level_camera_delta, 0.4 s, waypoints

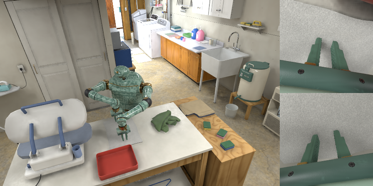R -311 1128 1401, 0 100 0, -94 0 -33, 31. L -221 1129 1135, 2 100 -7, -94 -1 -33, 21. Base. Camera 1162, -4 51 86, 100 8 0

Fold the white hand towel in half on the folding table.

R497501499500501500567 L497500499502500500564
